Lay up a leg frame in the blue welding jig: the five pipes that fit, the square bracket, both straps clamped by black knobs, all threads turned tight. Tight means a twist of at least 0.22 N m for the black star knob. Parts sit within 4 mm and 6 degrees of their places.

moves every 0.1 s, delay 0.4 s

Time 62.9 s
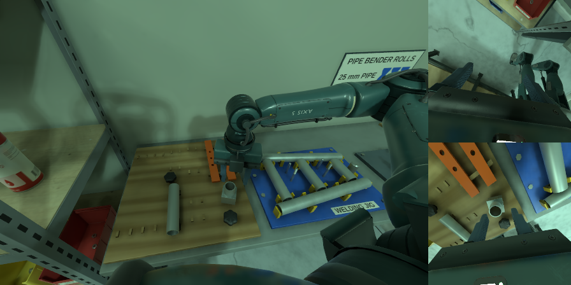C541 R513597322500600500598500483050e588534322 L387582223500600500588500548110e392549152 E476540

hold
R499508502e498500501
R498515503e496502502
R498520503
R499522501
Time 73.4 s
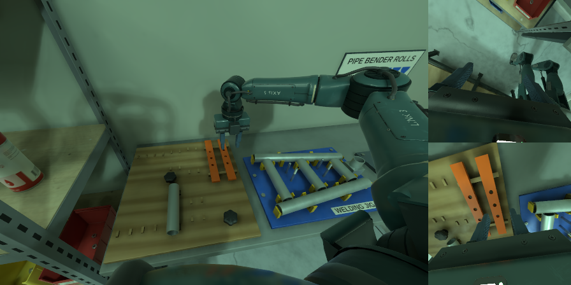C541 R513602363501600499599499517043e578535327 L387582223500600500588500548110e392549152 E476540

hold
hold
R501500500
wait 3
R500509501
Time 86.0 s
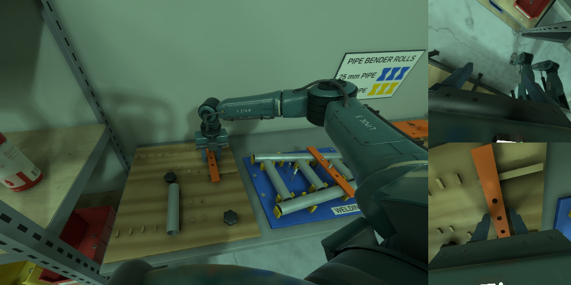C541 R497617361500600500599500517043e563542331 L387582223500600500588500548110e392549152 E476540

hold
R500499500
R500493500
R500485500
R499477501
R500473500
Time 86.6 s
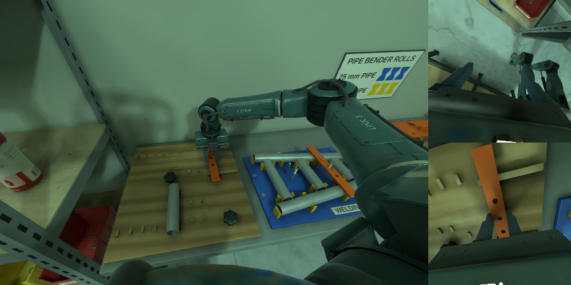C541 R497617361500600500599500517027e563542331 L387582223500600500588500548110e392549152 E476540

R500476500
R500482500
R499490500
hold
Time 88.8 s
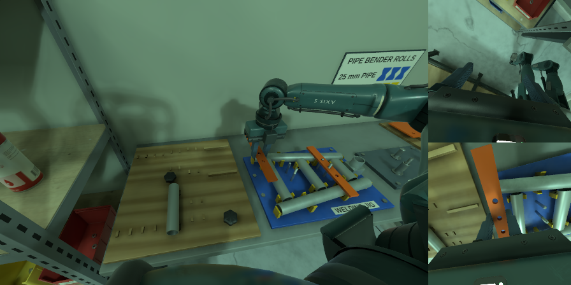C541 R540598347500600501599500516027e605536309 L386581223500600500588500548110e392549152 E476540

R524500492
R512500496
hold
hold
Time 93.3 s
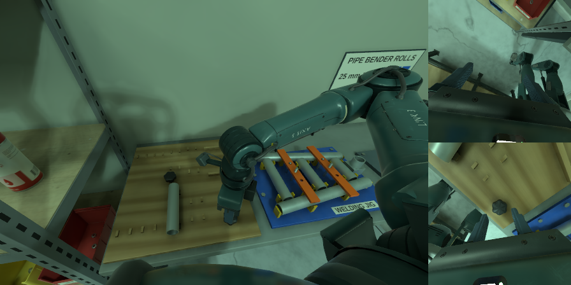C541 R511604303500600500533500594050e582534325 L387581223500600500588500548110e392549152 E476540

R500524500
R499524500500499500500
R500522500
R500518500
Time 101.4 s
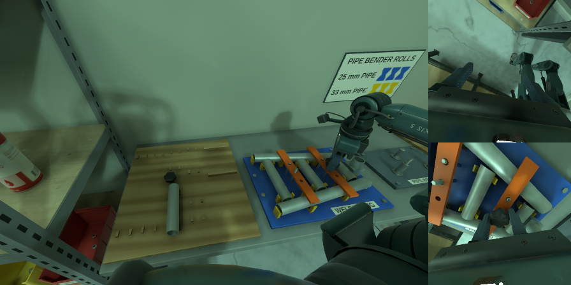C541 R598604343500600500568499573039e625546272 L386582223500600500588500548110e392549152 E476540

R499500499500560500500e500500500
R499500499500559500500
R499500499500559500500e500503499
R499500499500559501500
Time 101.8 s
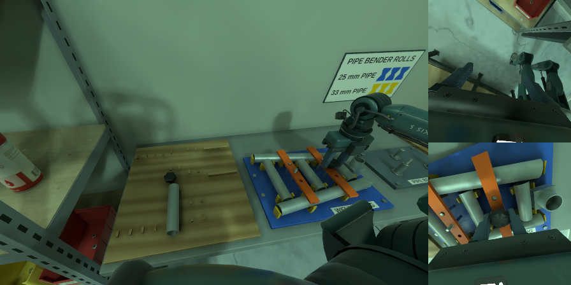C541 R598604343500600501600500499039e625546272 L386582223500600500588500548110e392549152 E476540

R499500499500559501500
R499500499500559501500
R499500499501559501500e500504498
R499500499501560501500
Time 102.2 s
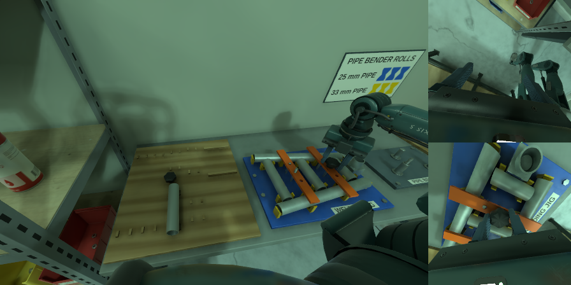C541 R598604343501600501566500425039e625546272 L386581223500600500588500548110e392549152 E476540

R499500499501560501500
R499500499501557501500
R499500499501544500500e500504498
R499500499501529500500
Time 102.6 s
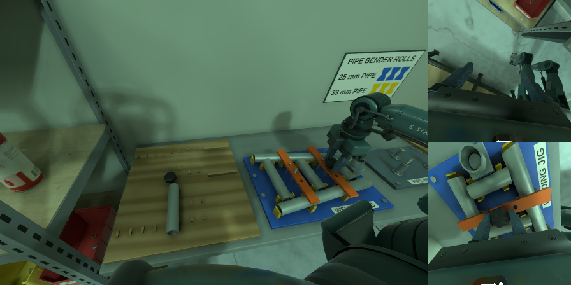C541 R598604343501600500489501401039e625546272 L387582223500600500588500548110e392549152 E476540

R499500499501515500500
hold
hold
R499500499500490500510
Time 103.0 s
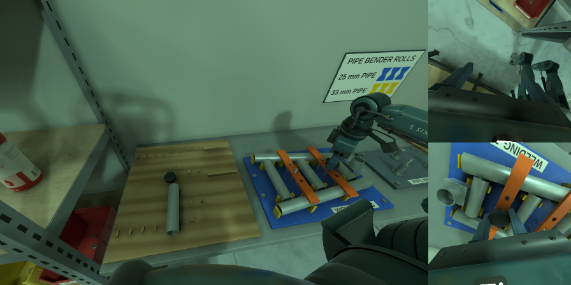C541 R598604343501600501427501431039e625547272 L386581223500600500588500548110e392549152 E476540

R499500499500477500507
R500500500501461500500
R500500500501449500500
R500500500500443499500e500500500
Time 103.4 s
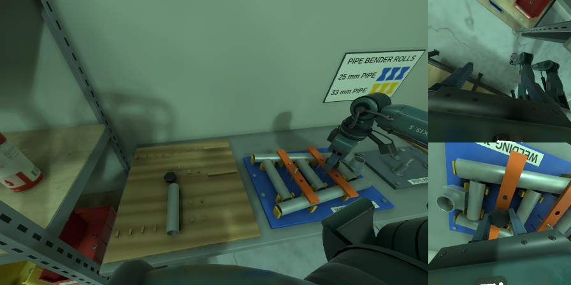C541 R598604343500600501422501437040e625547272 L386582223500600500588500548110e392549152 E476540

R500499500500442499500
R500499501500442500500
R500500500500442500500e500501499
R500500500500441499500
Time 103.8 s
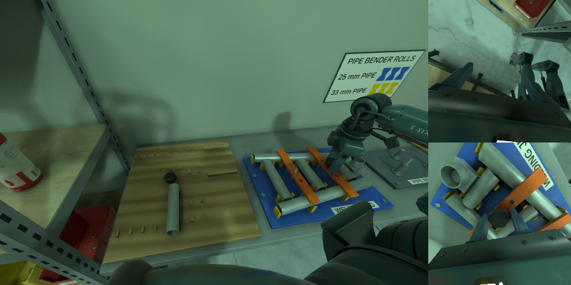C541 R598604343500600501471501404046e625546272 L387582223500600500588500548110e392549152 E476540

R500500500500441499500
R500500500499442500500e500500500
R500500500500442500500
R500500500500441500500
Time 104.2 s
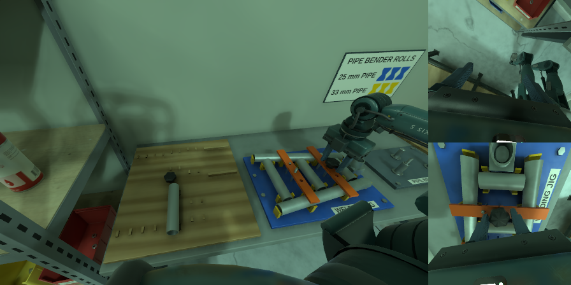C541 R598604343500600501552501414046e625546272 L386581223500600500588500548110e392549152 E476540

R500501500500441499500e500500500
R500500501500441499500
R500500500500442500500
R500500499499442500500e500499500
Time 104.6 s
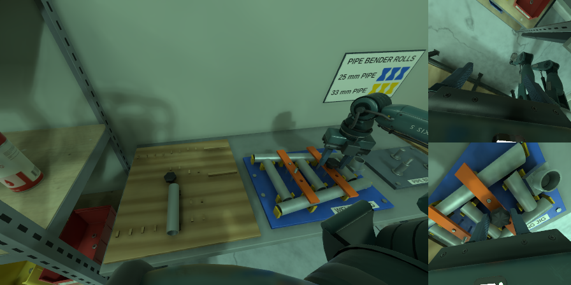C541 R598604343500600501598500481046e625546272 L386582223500600500588500548110e392549152 E476540

R500500500500442500500
R500500501500441500500
R500500500500441500500e500501499
R500500500500442499500
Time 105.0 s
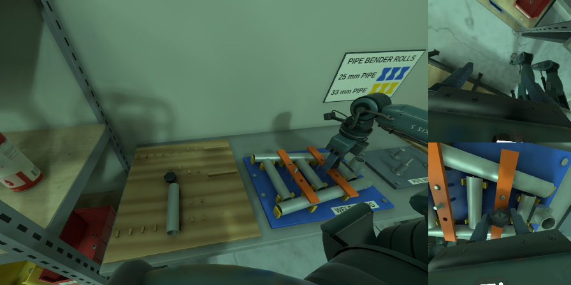C541 R598604343500600501580499560046e625546272 L387581223500600500588500548110e392549152 E476540

R500500500500441499500
R500500500500441499500e500500500
R500500500500442500500
R500500500499442500500
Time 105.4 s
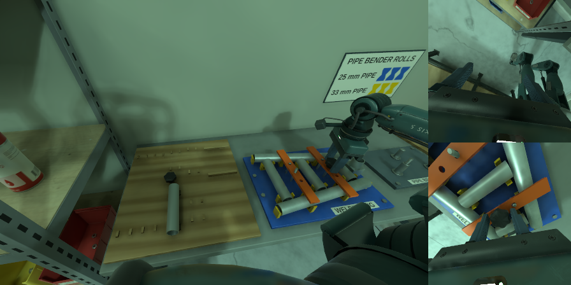C541 R598604343500600501509499600046e625546272 L386582223500600500588500548110e392549152 E476540

R500500500499442499500e500500500
R500500500500441499500
R500500500500443500500
R500500500499454500500
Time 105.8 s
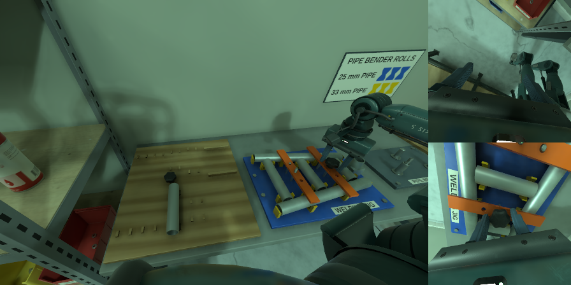C541 R598604343500600501432499573046e625545272 L387581223500600500588500548110e392549152 E476540

R500500500500469500489
R500500500500493500500e500502499
R501500500500517500500
R499500500500538500500
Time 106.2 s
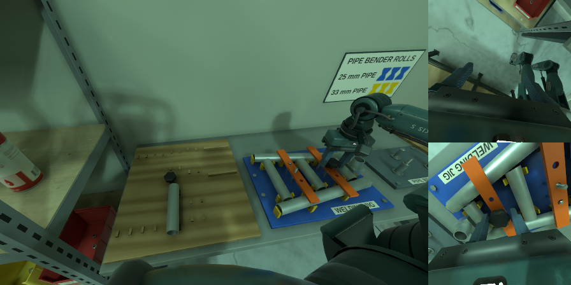C541 R598604343500600501400500501046e625545272 L386581223500600500588500548110e392549152 E476540

R499500500500551500500e500503499
R499500500500557501494
R500500500500559501500
R500500500500559501500
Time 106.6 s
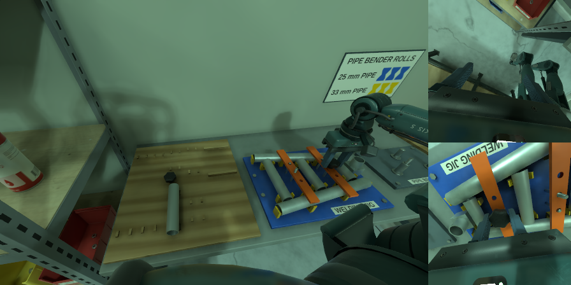C541 R598604343501600501400501502039e625545272 L386581223500600500588500548110e392549152 E476540

R500500500501559501500e500501499
R500500500501558501500
R500500500501558501500
R500500500501559501500e500503498
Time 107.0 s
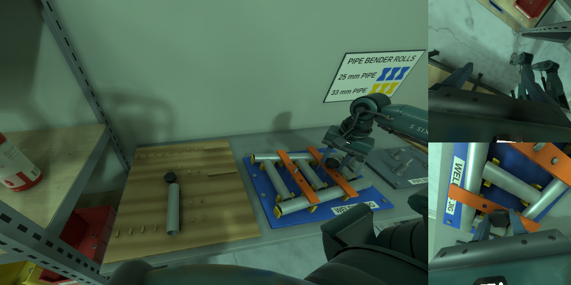C541 R598604343501600501432500573039e625545272 L387582223500600500588500548110e392549152 E476540

R500500499501559500500
R500500499501559500500
R500500499501559500500e501502496
R500500499501559500500
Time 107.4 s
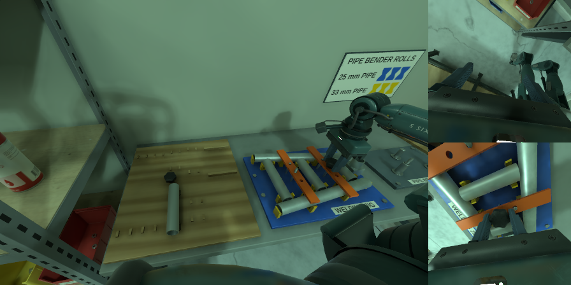C541 R598604343501600500508500600039e625545273 L387581223500600500588500548110e392549152 E476540

R500500499501559500500
R500500499501558500500e500503498
R500500498501558500500
R499500498501558500500
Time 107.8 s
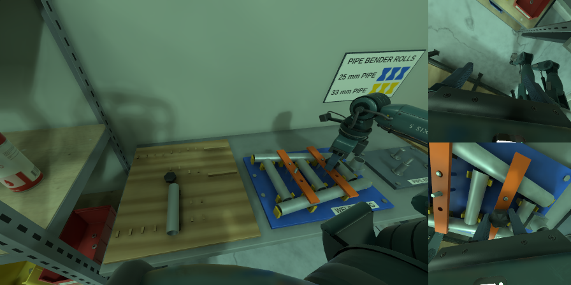C541 R598604343500600500580500560039e625546273 L387582223500600500588500548110e392549152 E476540

R499500498500559500500
R499500498500559500500e500502499
R499500498500559500500
R499500499500558501500
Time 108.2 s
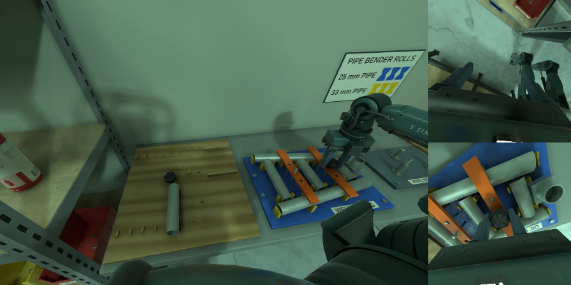C541 R598604343500600501598500481039e625547272 L386581223500600500588500548110e392549152 E476540

R499500499500558501500e500500500
R498500499500558501500
R498500499500559501500e500503499
R498500499501559501500
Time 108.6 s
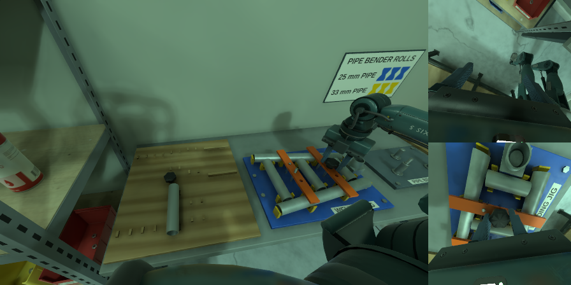C541 R598605343501600501552500414039e625547272 L386582223500600500588500548110e392549152 E476540

R498500499501556501500
R498500499501545501500
R498500500501533501500e500504498
R499500500501518501500
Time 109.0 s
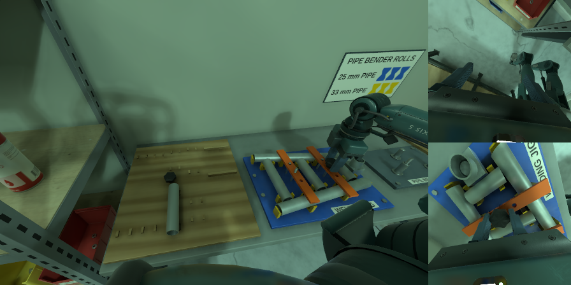C541 R598605343501600500471501404039e625547272 L386581223500600500588500548110e392549152 E476540

hold
hold
R499500500500489500510
R499500500500476500507
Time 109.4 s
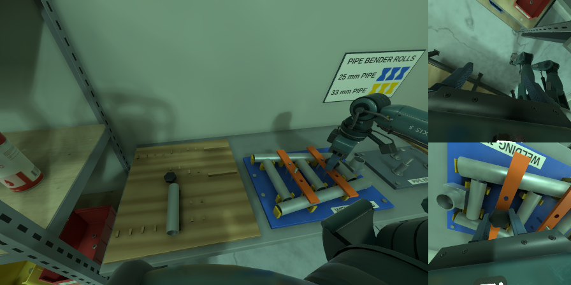C541 R598605343501600500423501437039e625547272 L386582223500600500588500548110e392549152 E476540

R499500500501461500500
R500500500501449500500
R500500500500443500500e500502499
R500500500499442500500
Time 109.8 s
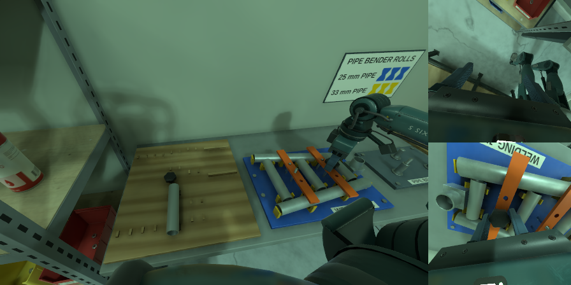C541 R598605343501600500428501431046e625547272 L387582223500600500588500548110e392549152 E476540

R500500500500442499500
R500500500500441499500
R500500500500441500500e500500500
R500500500500441500500
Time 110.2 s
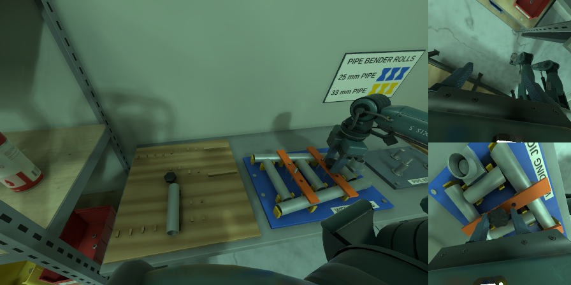C541 R598605343500600501491501400046e625547272 L387582223500600500588500548110e392549152 E476540

R500500500500442500500
R500500500500442499500e500501499
R500500500500442499500
R500500500500441500500
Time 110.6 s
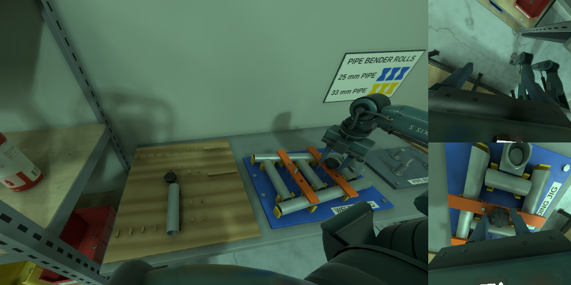C541 R598605343500600501568500427046e625546272 L387582223500600500588500548110e392549152 E476540

R500500500499441500500e500500500
R500500500500442500500
R500500500500442500500
R500500500500441499500
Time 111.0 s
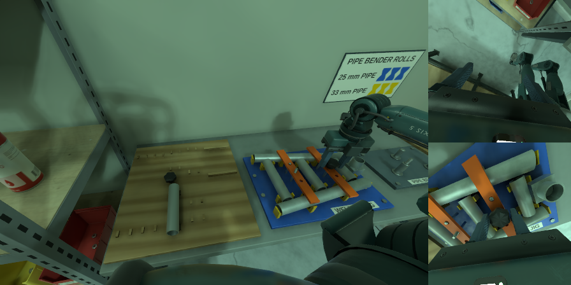C541 R598605343501600501600499501046e625547272 L386582223500600500588500548110e392549152 E476540

R500500501500441499500e500501500
R500500500500442500500
R500500500499442500500
R500499500500442499500e500501499
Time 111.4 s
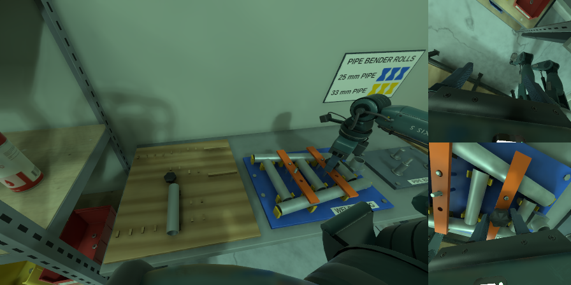C541 R598605343500600501566499575046e625546272 L386582223500600500588500548110e392549152 E476540

R500500500500441499500
R500500500500441500500
R500501500499442500500
R500500500499442500500e500501500
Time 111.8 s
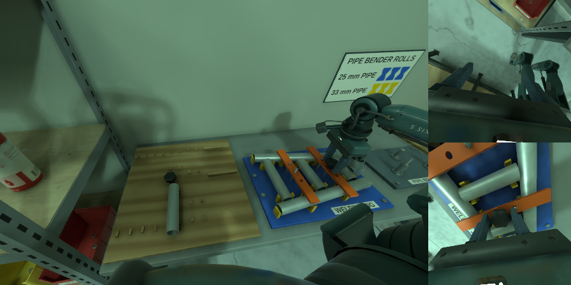C541 R598605343500600501488499599046e625545272 L387581223500600500588500548110e392549152 E476540

R500500500500441499500
R500500500500443499500
R500500500500454500500
R500499500500469500489
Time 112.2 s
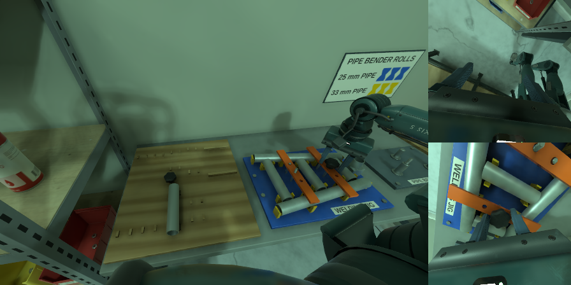C541 R598605343500600501419500558046e625545272 L387582223500600500588500548110e392549152 E476540

R501500500500493500500
R500500500500516500500e500503499
R499500500500538500500
R499500500500551501500
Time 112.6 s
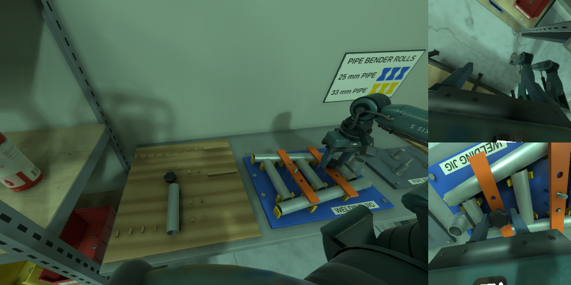C541 R598604343500600501401500490045e625545272 L387581223500600500588500548110e392549152 E476540

R499500500500557501494e500502499
R500500500500558500500
R500500500501559501500
R500500500501559501500
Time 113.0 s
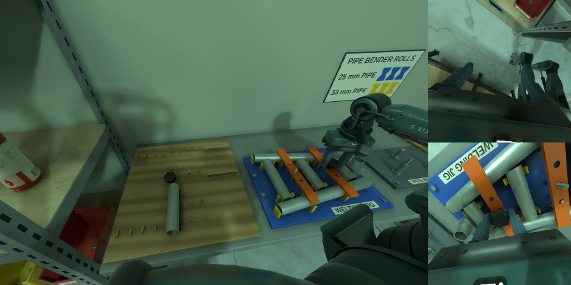C541 R598604343501600501402501520039e625545272 L386581223500600500588500548110e392549152 E476540

R500500500501559501500e500501499
R500500500501559501500
R500500500501559501500e500504498
R500500499501558500500
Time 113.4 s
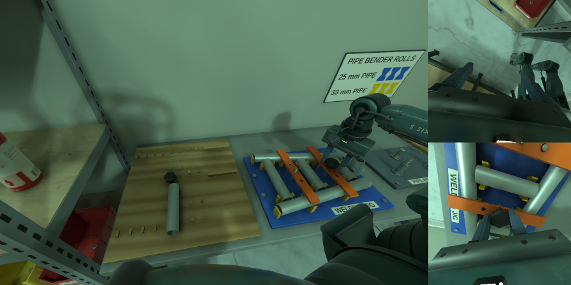C541 R598605343501600501448500586039e625545272 L387581223500600500588500548110e392549152 E476540

R500500499501559500500
R500500499501559500500e501502496
R500500499501558500500
R500500499501558500500
